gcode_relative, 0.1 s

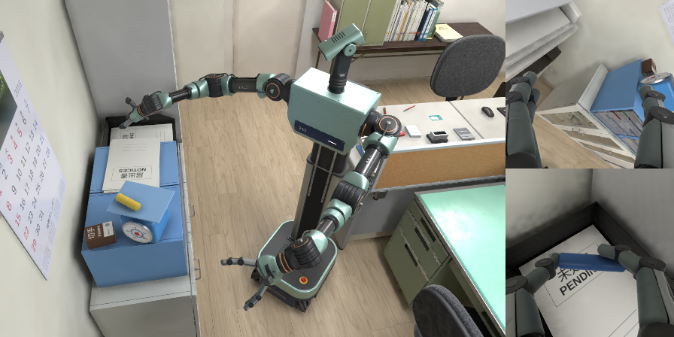R 438 -817 255, 8 -73 -68, -98 -19 9, 62, tips 0 -45 145, 12 18 143, -12 50 146. L 834 96 327, 60 -61 -53, -21 -75 63, 126, tips 0 75 145, 12 -74 147, -12 -74 147. Camera 1300 399 1390, -60 -36 -71, -56 83 6

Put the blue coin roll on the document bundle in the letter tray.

T1 G91 G1 X-1.5 Y-2.7 Z-16.8 A0.0 B0.0 C0.0 S47.2
